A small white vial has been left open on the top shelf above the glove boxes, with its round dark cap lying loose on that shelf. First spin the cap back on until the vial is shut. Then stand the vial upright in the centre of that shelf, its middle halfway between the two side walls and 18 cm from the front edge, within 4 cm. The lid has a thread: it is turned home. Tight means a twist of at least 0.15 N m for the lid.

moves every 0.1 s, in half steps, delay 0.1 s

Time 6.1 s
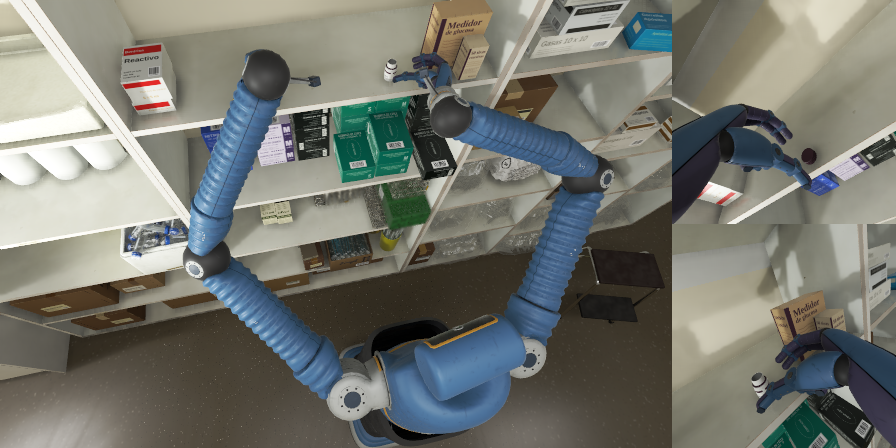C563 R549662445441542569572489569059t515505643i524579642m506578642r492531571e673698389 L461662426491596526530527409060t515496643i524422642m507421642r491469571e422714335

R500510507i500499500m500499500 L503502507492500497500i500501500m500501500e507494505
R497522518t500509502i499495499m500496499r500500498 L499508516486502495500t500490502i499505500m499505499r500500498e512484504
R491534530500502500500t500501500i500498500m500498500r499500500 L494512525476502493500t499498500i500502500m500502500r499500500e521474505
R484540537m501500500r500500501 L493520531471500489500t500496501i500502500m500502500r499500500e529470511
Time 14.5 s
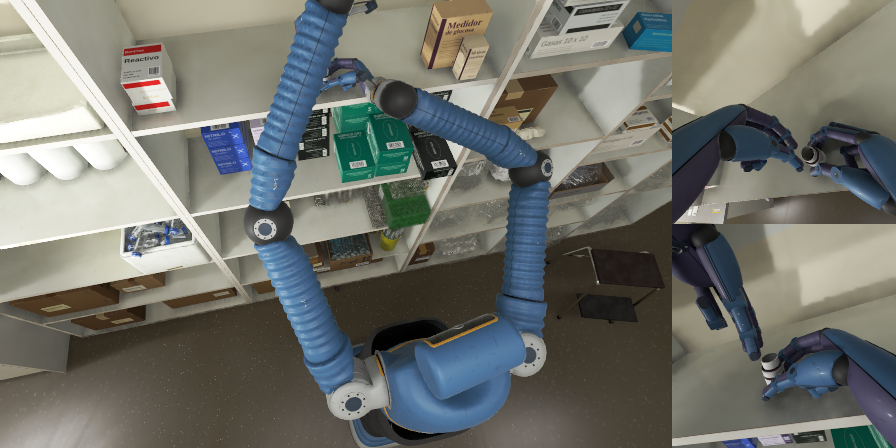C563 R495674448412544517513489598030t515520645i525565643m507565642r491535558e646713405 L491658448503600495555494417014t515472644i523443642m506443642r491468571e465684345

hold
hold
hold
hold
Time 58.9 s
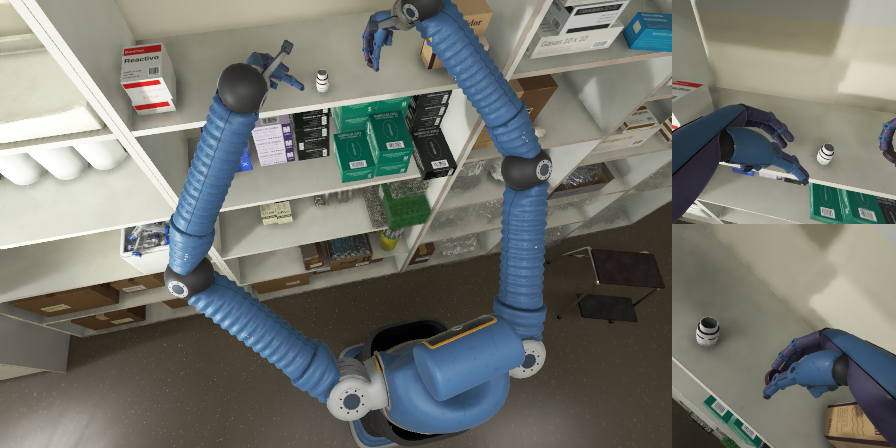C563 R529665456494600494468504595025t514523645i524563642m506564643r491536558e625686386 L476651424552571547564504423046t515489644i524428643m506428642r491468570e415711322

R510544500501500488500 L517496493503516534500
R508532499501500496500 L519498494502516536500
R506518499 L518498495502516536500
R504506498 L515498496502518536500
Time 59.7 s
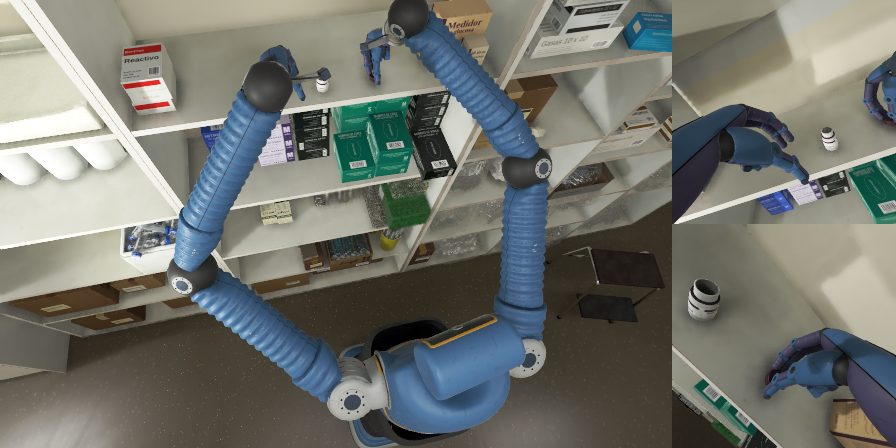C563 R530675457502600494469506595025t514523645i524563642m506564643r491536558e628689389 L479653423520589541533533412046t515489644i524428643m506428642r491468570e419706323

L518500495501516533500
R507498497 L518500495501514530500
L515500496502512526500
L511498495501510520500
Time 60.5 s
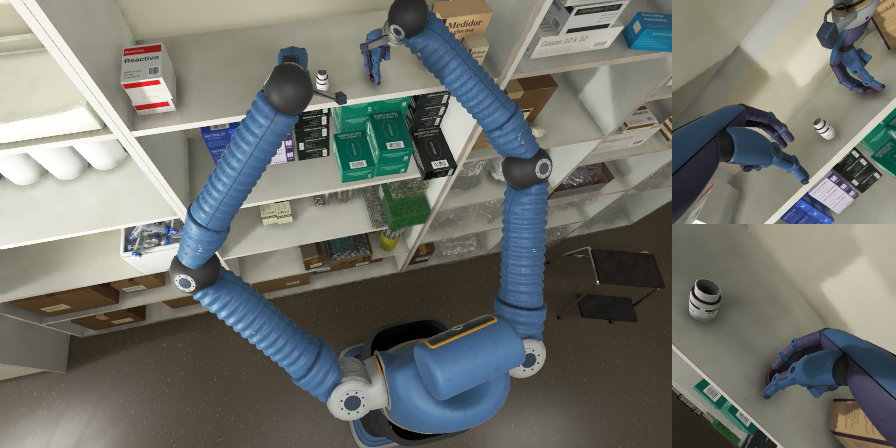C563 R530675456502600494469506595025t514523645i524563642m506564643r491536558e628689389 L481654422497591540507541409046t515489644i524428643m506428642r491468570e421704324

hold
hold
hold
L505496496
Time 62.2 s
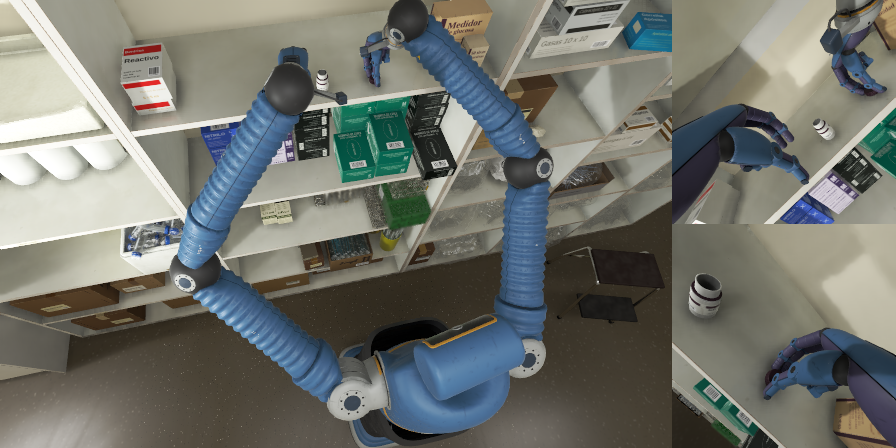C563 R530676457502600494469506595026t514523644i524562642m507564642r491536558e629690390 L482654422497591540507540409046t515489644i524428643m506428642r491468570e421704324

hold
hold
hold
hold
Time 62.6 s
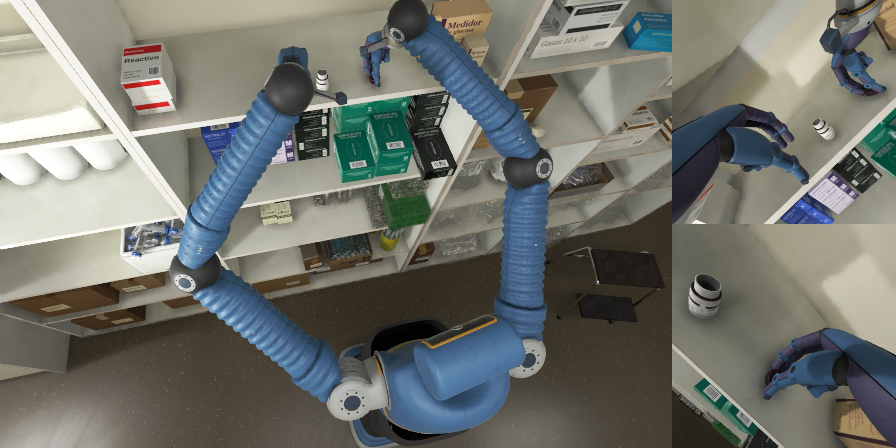C563 R530676457502600494469506595026t514523644i524562642m507564642r491536558e629690390 L482654422497591540507540409046t515489644i524428643m506428642r491468570e421704324

Rt503516500i498493498m499493498
Rt501507500i499497499m500497499
Rt499500500i501500500m501500500
Rt499499500i501500500m501501500
Ri500501500m500501500
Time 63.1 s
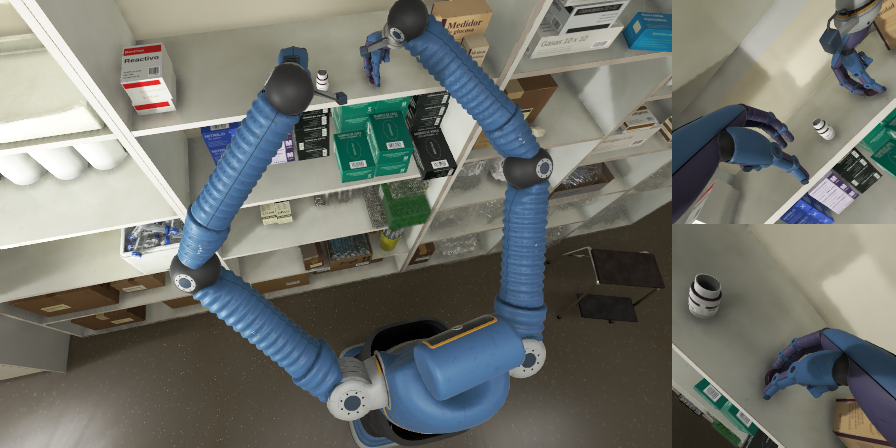C563 R530676457502600494469506595028t514521644i524563642m507565643r491536558e629690390 L482654422497591540507540409046t515489644i524428643m506428642r491468570e421704324

Rt500499500
Rt500499500i499502500m500502500
Rt501493500i500506500m500506500r500499502
Rt501491500i500509500m499509500r500498506
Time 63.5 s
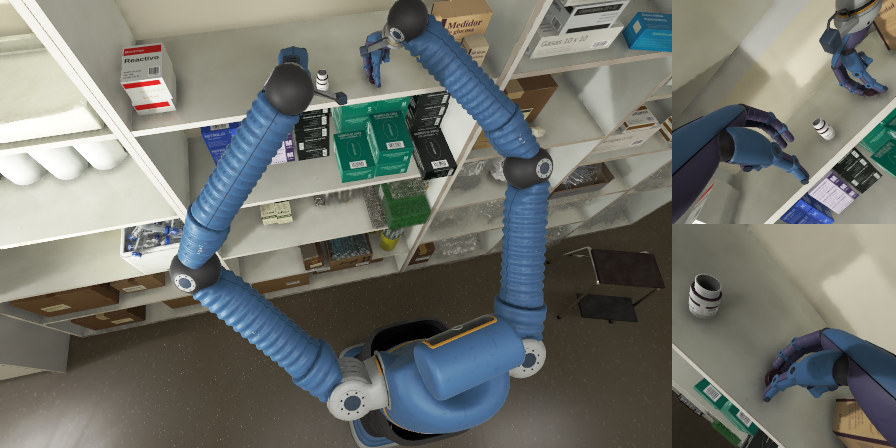C563 R530676457502600494469506595032t514519644i524565642m507567642r491536558e629690390 L482654422497591540507540409046t515489644i524428643m506428642r491468570e421704324

Rt501494500i500509500m499508500r500496508
Ri499506500m499505500r500497508
Rr500498506
hold
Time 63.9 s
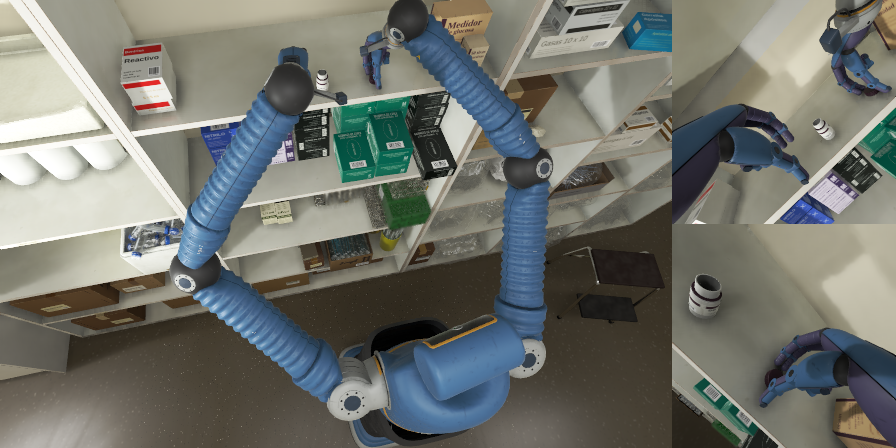C563 R530676457502600494469506595048t515512644i523574642m506575642r491532568e629690390 L482654422497591540507540409046t515489644i524428643m506428642r491468570e421704324

hold
R505480493500502503500t500496499i500505500m500504499r500500501 Lt500503499i500497499m500497500
R509462491503504507500 Lt500507499i500494500m500493501
R518448481502508514500i501500500m501500500 Li500494500m500494500
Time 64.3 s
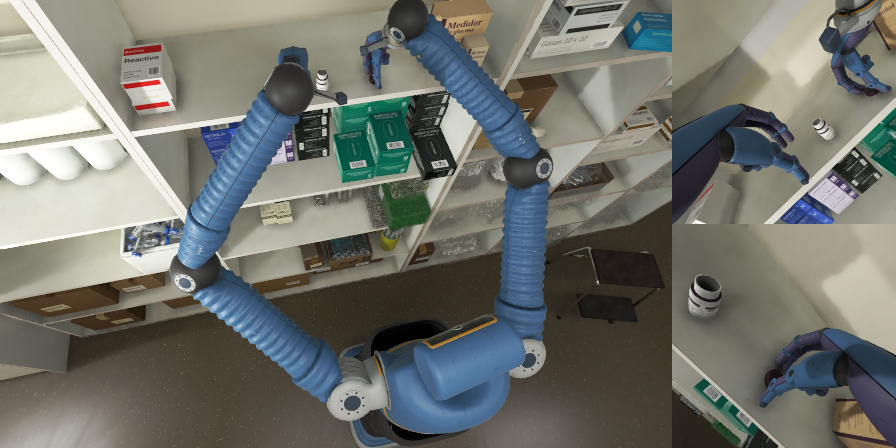C563 R530674456500600494470505595053t515510644i523578642m506578641r491531570e629689389 L482654422497591540507540409050t515491644i524426642m506426642r491468570e421704324

R530446475503512519500i501497500m500496501
R546452469506514526500t500498500i500496500
R557462467505516531500i500498500
R563470466505518531500
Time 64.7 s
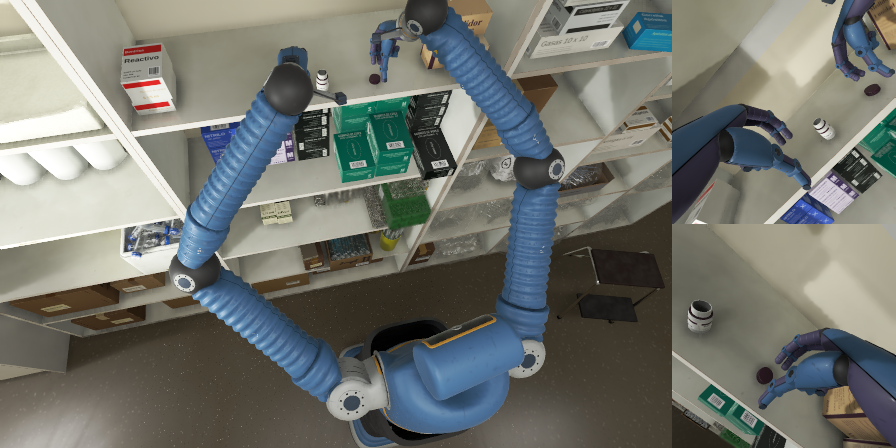C563 R536664451484599499478498598052t515508644i524575642m506575642r491531570e643687387 L482654422497591540507541409060t514496643i524421642m506421642r491468570e421704324

R560476466505518531500
R557480467505518531500
R556484466505516531500 L503498500
R551486465505516531500 L520498507500502500500
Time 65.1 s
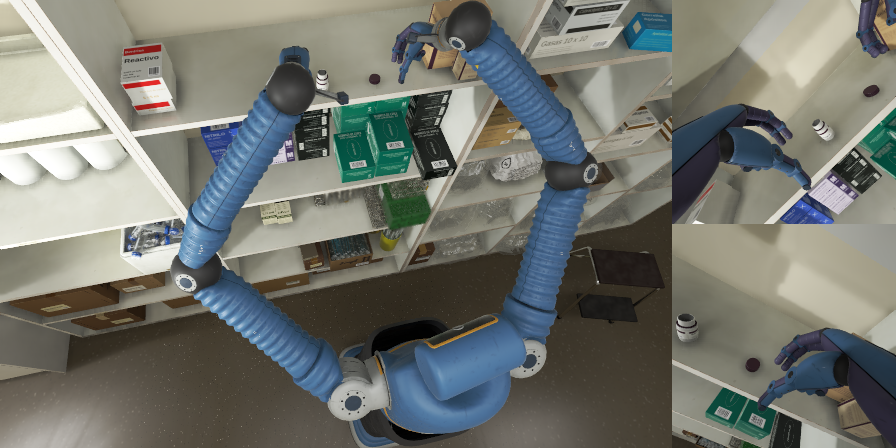C563 R547660445463593507493490599052t515508644i524575642m506575642r491531570e663691387 L482654422497591540507540409060t514496643i524421642m506421642r491468570e421704324

R552490468504516532500 L542498517497504500500
R553492469504516532500 L572498533494506501500
R554494472505518531500 L593500545493506500500e557478552
R551496472505518531500 L601502551493508500500e563478554
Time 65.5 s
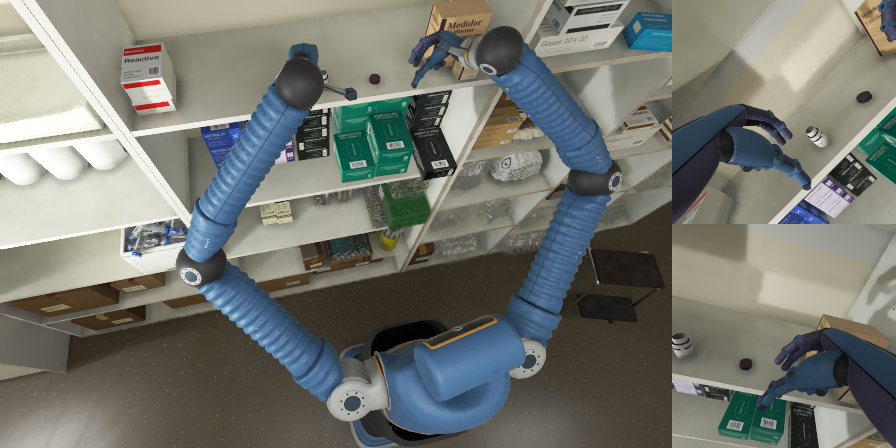C563 R556657439444581517508485599052t515508644i524575642m506575642r491531570e681696385 L492655427499593538504538408060t514496643i524421642m506421642r491468570e429701332

R545496471505516531500 L598504549494508501500e563482554
R539498469505516531500 L592510550494508501500e564490555
R536500469505518531500 L586514551493508500500e566494556
R535502471505518531500 L574520547493508500500e559498551
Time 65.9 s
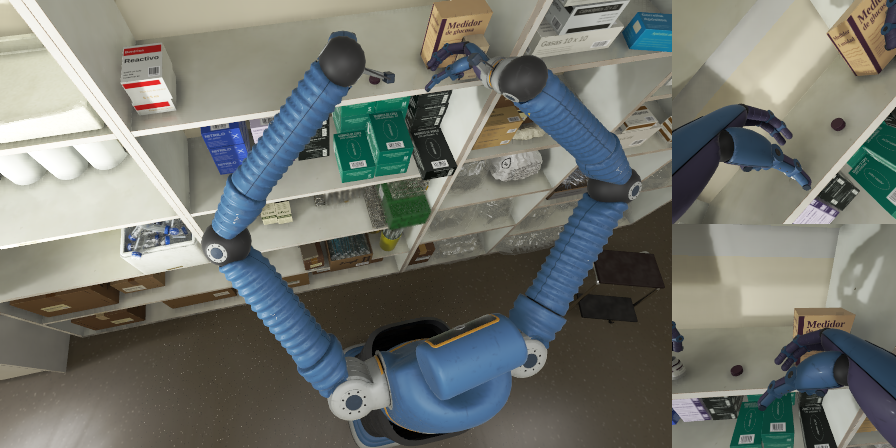C563 R565657434430565528524485596052t515508644i524575642m506575642r491531570e694702381 L513657438500594533498533406060t514496643i524421642m506421642r491468570e443697342

R531500473507516529500 L563518542496508499500e551502546
R527502475506514526500 L549514532497506500500e539504535
R522502476504512522500 L537512524497504500500e532504527
R515500481503510517500 L523508516498504499500
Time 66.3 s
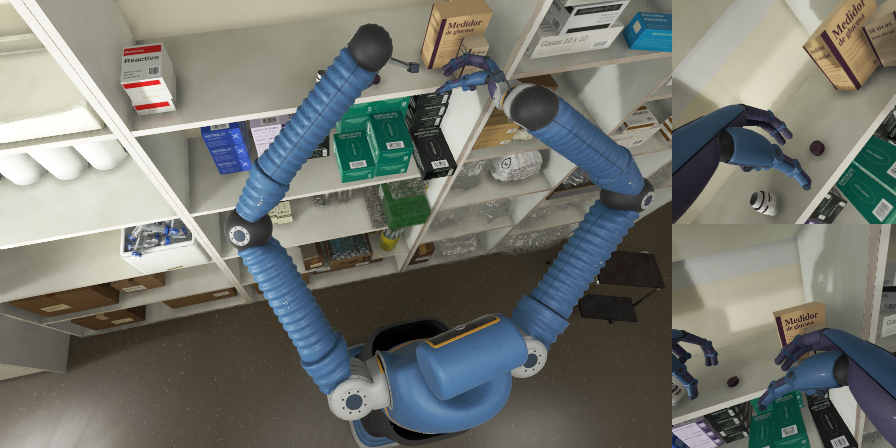C563 R571657430422548540538487591052t515508644i524575642m506575642r491531570e704707378 L527661447501596529493529404060t514496643i524421642m506421642r491468570e452697349

R508498486502508511500 L515504510
R501498491
L500498497500500500500
hold
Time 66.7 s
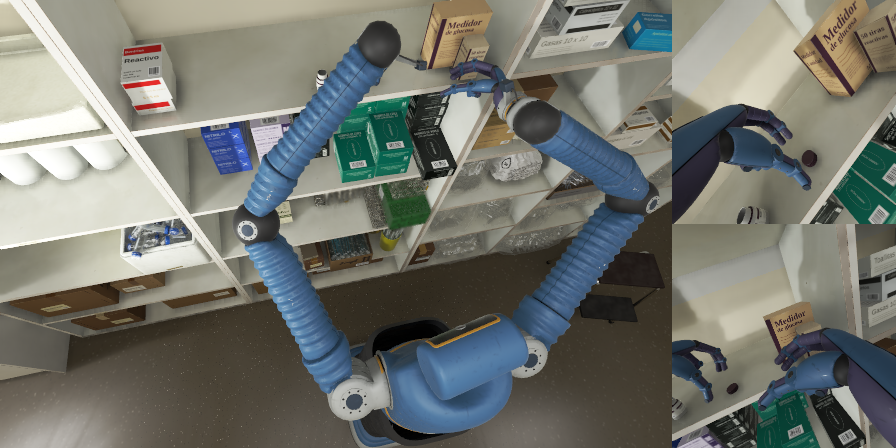C563 R573657429420542544543489589052t515508644i524575642m506575642r491531570e705708378 L530662450502596528492528404060t514496643i524421642m506421642r491468570e454697351

R500496497
hold
hold
R496498495 L496496495
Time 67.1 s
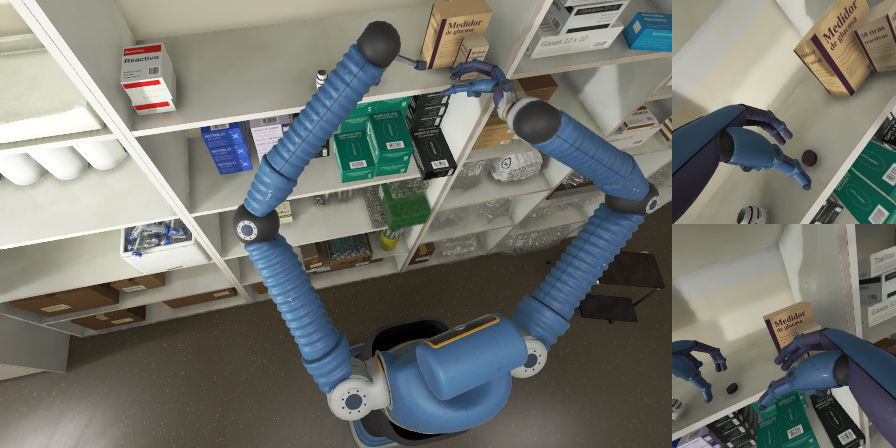C563 R574657429421542544543489589052t515508644i524575642m506575642r491531570e705708378 L530663450502596528492528404060t514496643i524421642m506421642r491468570e454697351

R492498494 L492496494
hold
hold
L496496495
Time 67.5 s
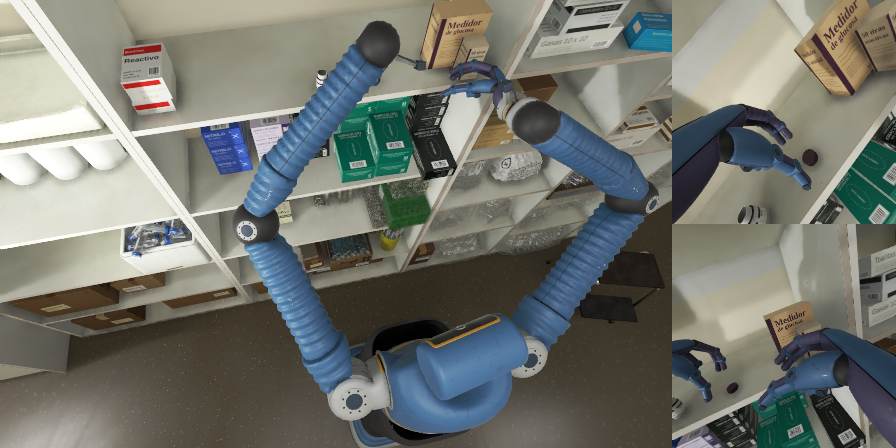C563 R573657429421542544543489589052t515508644i524575642m506575642r491531570e705708378 L529662450502596528492528404060t514496643i524421642m506421642r491468570e454697351

hold
Li500501500
R498496496 L499500502494500501500t500496500i500504500m500504500
L498506510487500501500t500496501i500502500m500502500
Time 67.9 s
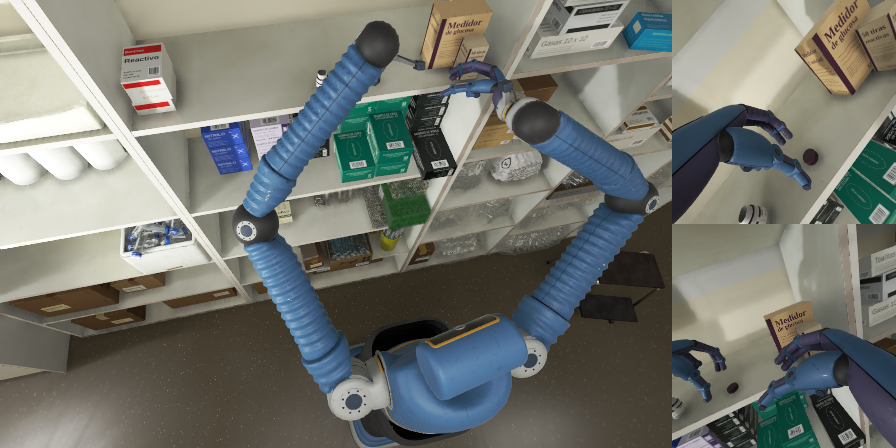C563 R573657429421542544543489589052t515508644i524575642m506575642r491531570e705708378 L529662449502596527492527404059t514496643i524422642m506421642r491468570e455697351

L499512522480500501500t501500500m501500500
L499516529472500502500t501500500i500501500m501500500
L502522528469500503500t500493501i500504500m500503500r500500499
L501528523472500502500t500499500i500502500m500502500r500501500
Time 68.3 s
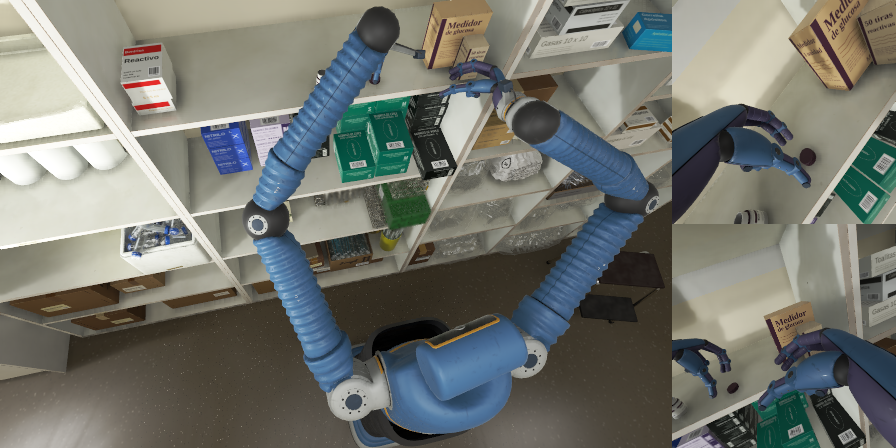C563 R573657429421542544543489589052t515508644i524575642m506575642r491531570e705708378 L530666454501599510492510401055t515493644i524424642m507423642r491468570e465695357

L498532513479500502500
L495532504486500502500t500503499i500499500r500500501
L494526498492500501500
L495516497496500499500e505506506
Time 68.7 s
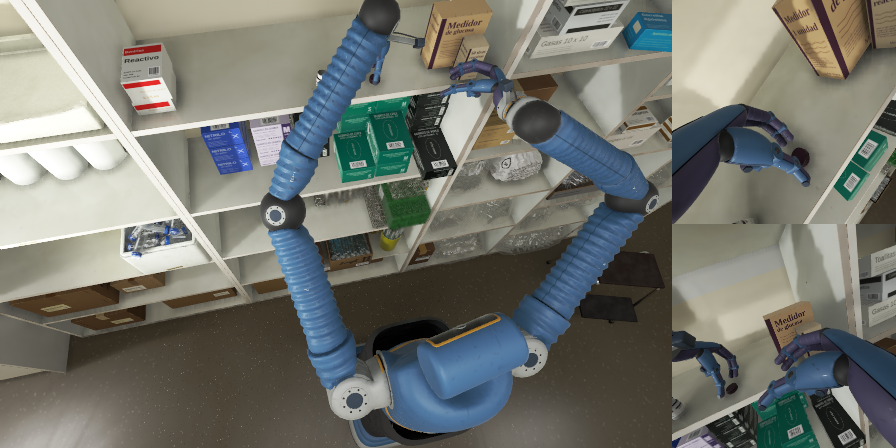C563 R573657429421542544543489589052t515508644i524575642m506575642r491531570e705707378 L530673457499600496491496400052t515492644i524426642m507425642r491469571e469698360

L498506496
L501500496500500500500
hold
hold
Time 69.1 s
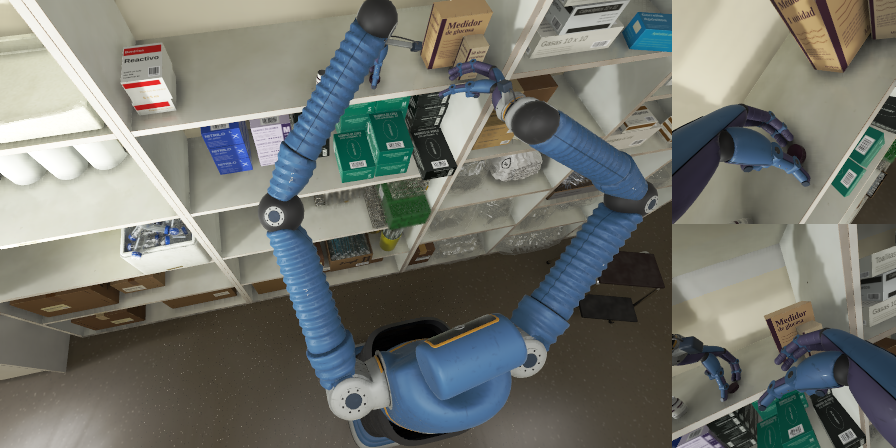C563 R573657429421542544543489589052t515508644i524575642m506575642r491531570e705708378 L530675457499600494491494401052t515492644i524425642m507425642r491469571e469697360

Lt500499500i500501500
Lt500496500i500504500m500504500
L493498495t500496501i500502500m500502500r500500499
L495500497t499500500m499500500
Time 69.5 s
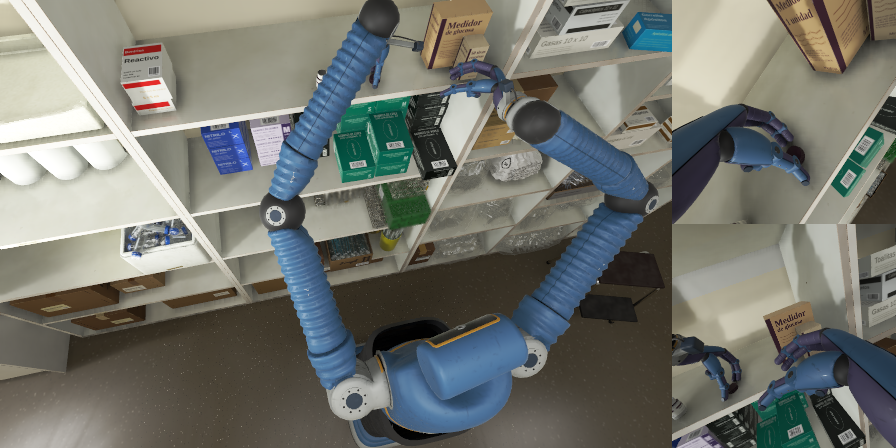C563 R573657429421542544543489589052t515508644i524575642m506575642r491531570e705708378 L530675457499600494491494401046t515489644i524428642m507427642r491469571e469698360

L498504496t499500500i500501500m500501500
L500506497
L498506496t500499500
L498496496r500500501
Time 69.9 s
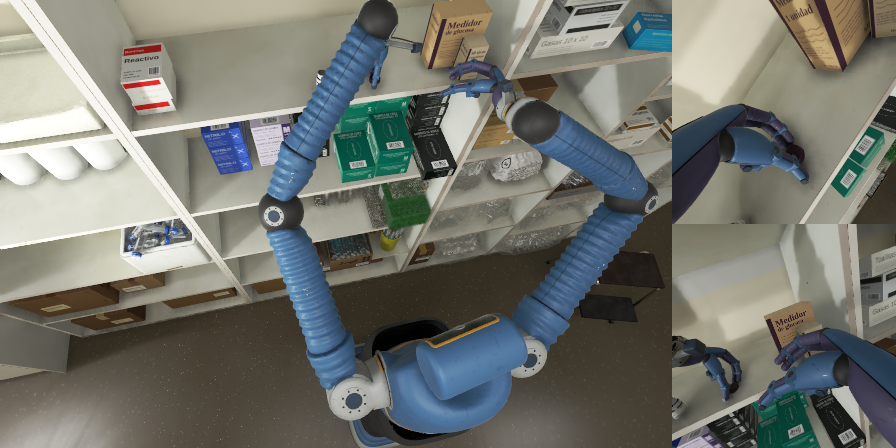C563 R573657429421542544543489589052t515508644i524575642m506575642r491531570e705708378 L530676457500600495491495401045t514489644i524429642m507428642r491469570e468698360

hold
hold
hold
hold
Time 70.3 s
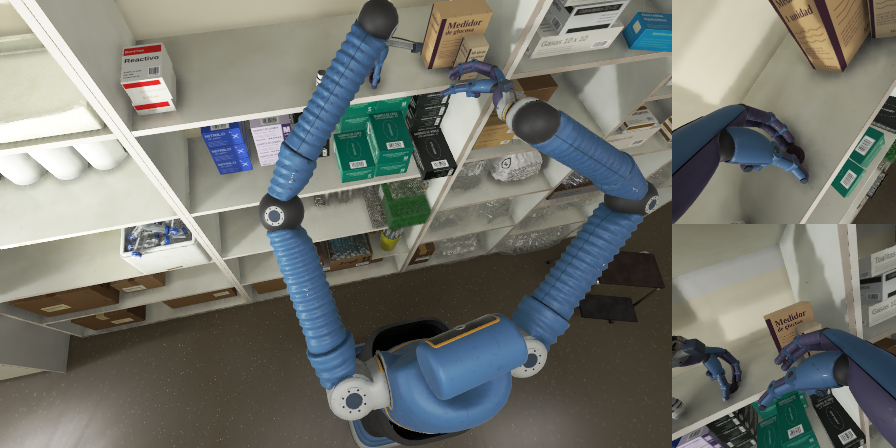C563 R573657429421542544543489589052t515508644i524575642m506575642r491531570e705708378 L530676457499600494491494401044t515488644i524429642m507429642r491469571e468698360

R496496495
Lt500497500i500503500m500503500
Lt500494500i500507500m500506500
Lt500491500i500510500m500509500
Lt500490500i500510500m500510500
Lt500495500i500505500m500505500
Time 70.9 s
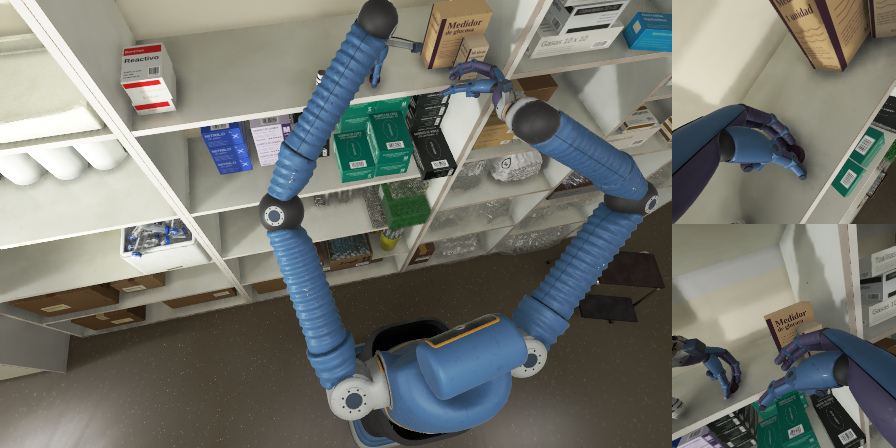C563 R573657429421542544543489589052t515508644i524575642m506575642r491531570e705708378 L530676457499600494491494401029t515481644i524437643m507437642r491469571e469698360

Li499502499m500500499r500500499
Lt501489501i499505498m499503498r500499497
Lt501482500i498509496m499507496r500500496
Lt502480500i498510496m500508497r500500496
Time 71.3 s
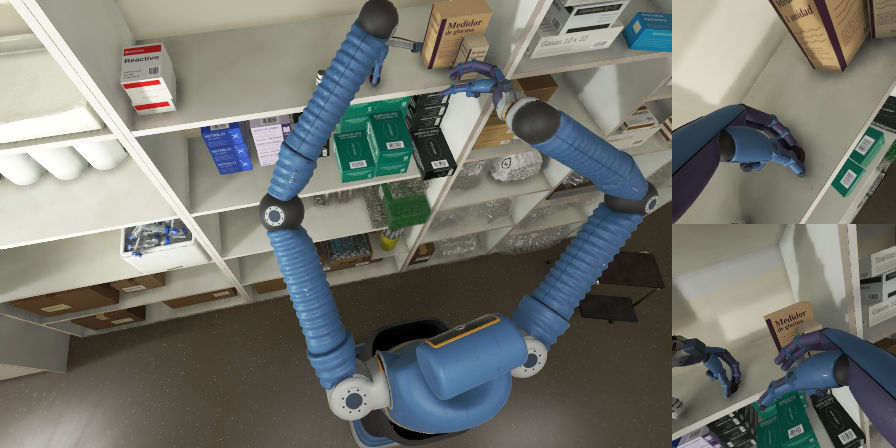C563 R573657429421542544543489589052t515508644i524575642m506575642r491531570e705708378 L530676457499600494491494401026t514479645i524438643m506438642r491468569e469698360

Lt502480499i498511496m500508497r500499496
Lr500499496
Lt502481500r500499497
Lr500499497
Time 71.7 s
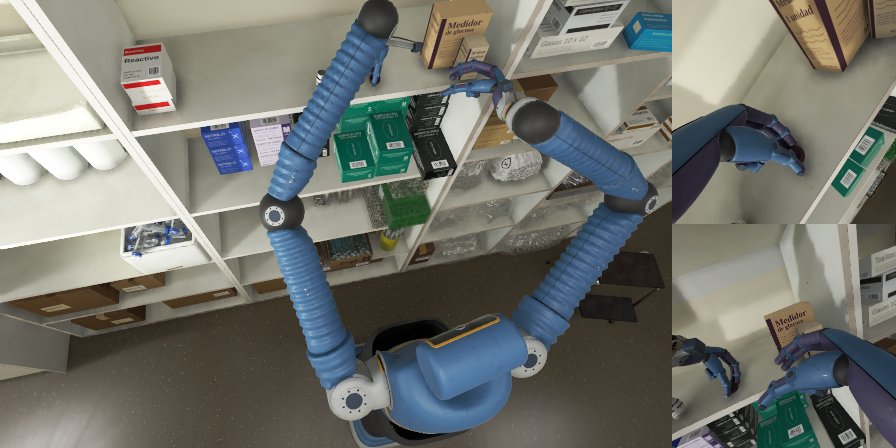C563 R573657429421542544543489589052t515508644i524575642m506575642r491531570e705708378 L530676457499600494491494401025t514478644i524438642m506438641r491467563e469698360

Rt500496499i500503500m500504500 L496492495500498500500r500499497
Ri500504500 L493476495500494500500
R488496496500498500500 L490454493503488500500r500499497
R470496501500496500500 L485432490506482502500
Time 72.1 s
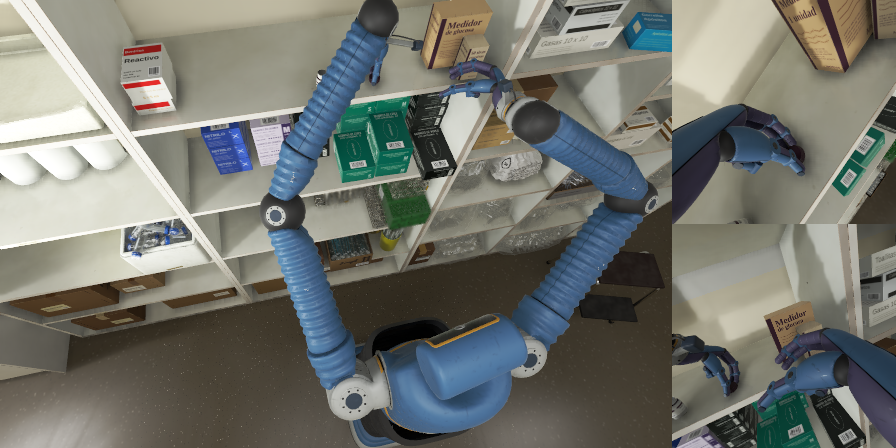C563 R573657429420542544543489589058t515505643i524578642m506578642r491531570e704708378 L529673457500600494494494400025t514478645i524438642m506438641r491466560e472695359

R442496506500492500500 L473424486508478503500
R413496512500486500500 L455432481508472503500r500499499
R397496518500484500500 L434448479509466501500e501468471
R390498521503484500500 L421464477509466501500e479478471
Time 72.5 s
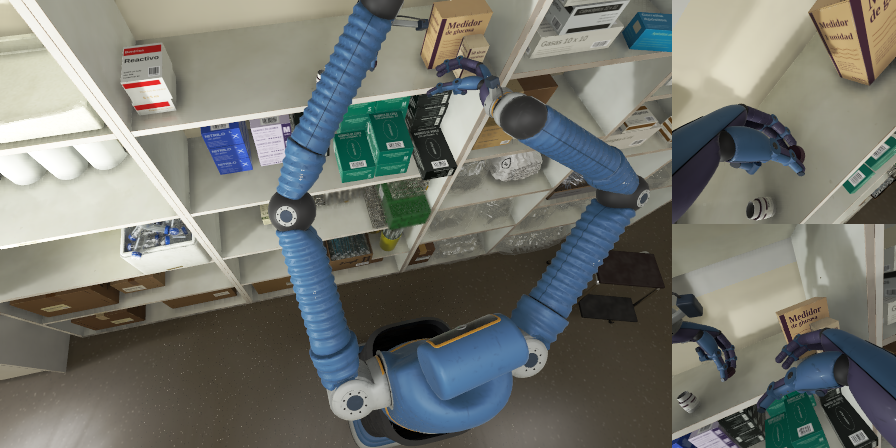C563 R559657431417542537536489593059t515505643i524579642m506579642r491531570e693705384 L523659455499600499513499401025t514478645i524438642m506438641r491465558e475687353

R391500519502484501500 L415476475508466503500e467488474
R397502518502486501500 L419482473508466503500e463494476
R401504519502486501500 L426488473508466503500e462498478
R401508519500488500500 L434492476508470503500e466502479
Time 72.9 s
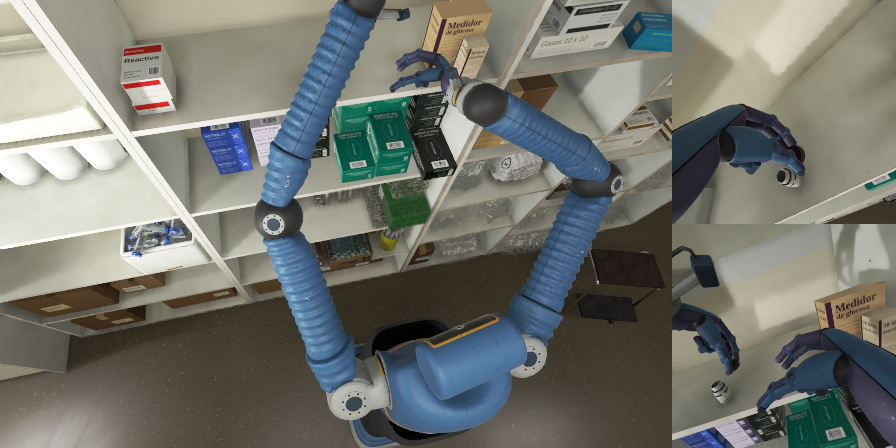C563 R536657436414542528526488596059t515505643i524579642m506579642r491531570e678704391 L505655451497600504538505407025t514478645i524438642m506438641r491464557e466685347

R405508517499490502500 L443490480508476503500
R414512515502492501500 L451492483505480503500
R429510514502492501500 L466494486503486502500
R444508510502494501500 L480494491502490501500
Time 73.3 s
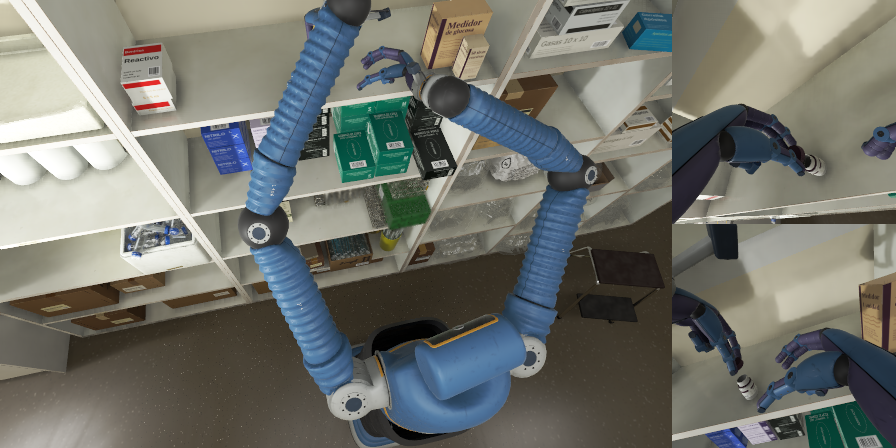C563 R517660440412543522518488598059t515505643i524579642m506579642r491531570e663704396 L493654448494600508553510416025t514478645i524438642m506438641r491464557e460685343

R459504506500496503500 L490496493
R473504503 L499496494500498500500
R487500501500498500500 L503496495
R496498499
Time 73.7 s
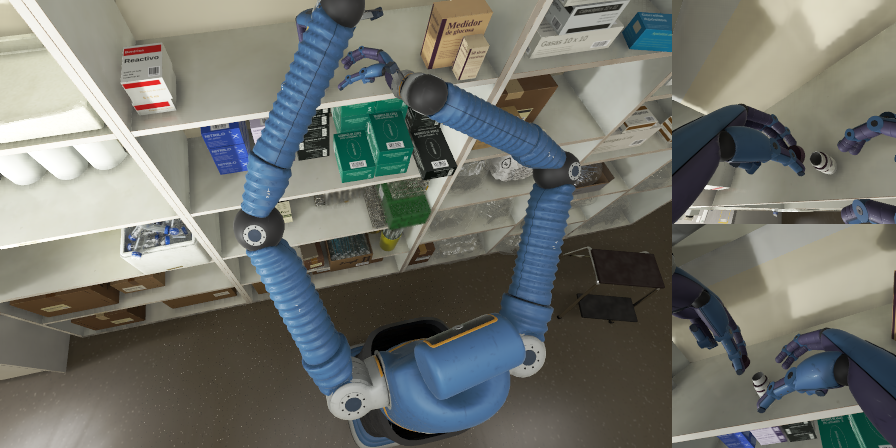C563 R508662442411542519516489598059t515505643i524579642m506579642r491531570e657705398 L491654447494599508556510418025t514478645i524438642m506438641r491464557e460684342

R502496497e497500500
hold
hold
hold
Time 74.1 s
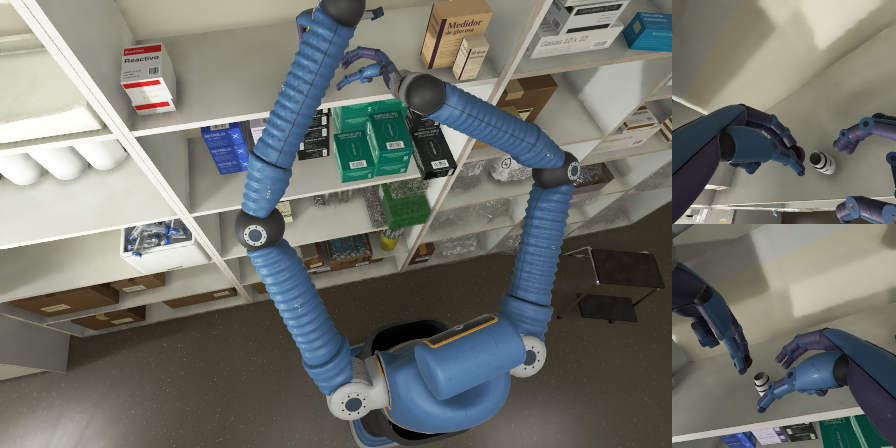C563 R508662442411542519515489598059t515505643i524579642m506579642r491531570e657704398 L491654447494599508556510418025t514478645i524438642m506438641r491464557e460684342

hold
R504498498 L504498498
L506498499
R504496498
hold
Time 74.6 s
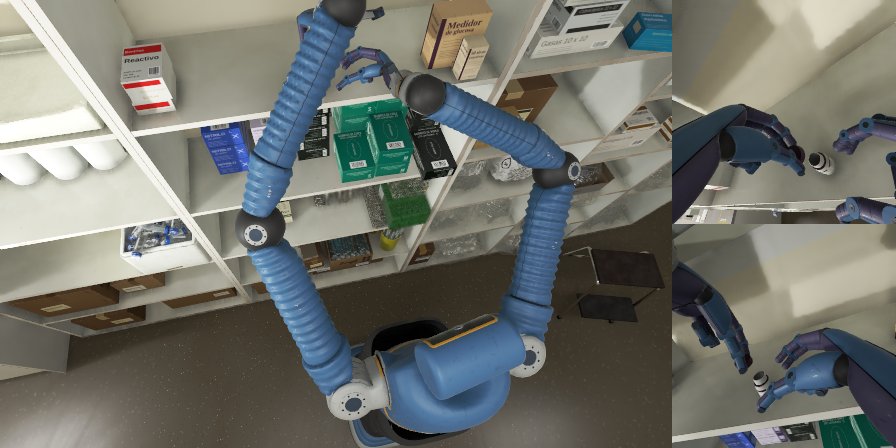C563 R508662442411542519515489598059t515505643i524579642m506579642r491531570e658704398 L491654447494599508556510418025t514478645i524438642m506438641r491464557e460685343

hold
R494508501t500501500i500499500m500499500
R485520507t500503500i500496500m500496500
R475532514t500505501i500498500m500497499r500500499
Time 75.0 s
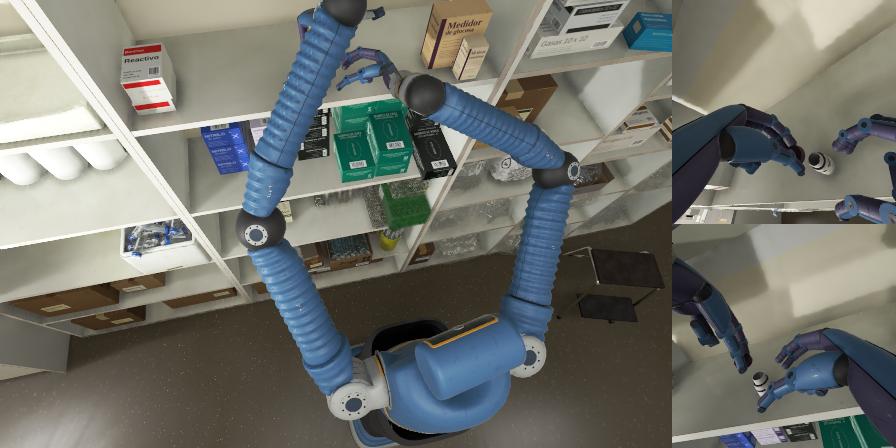C563 R507664443411542519515489598056t515507644i524577642m506577642r491531570e657705398 L492654447494599508556510418025t514478645i524438642m506438641r491464557e460685343

R467538519t500501500m500499500r500501500
R461536514i500499500m500499500r500500501
R461528510r500500501
R468516504
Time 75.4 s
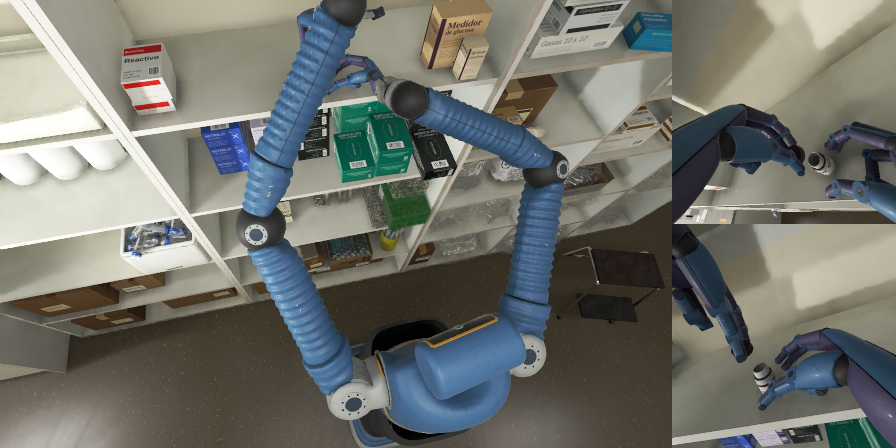C563 R499672447411542518515489598052t515508644i524575642m506575642r491531571e652708401 L491654447494599508556510418025t514478645i524438642m506438641r491464557e460685343

R474510502
R484506499
R491502499
R498498499
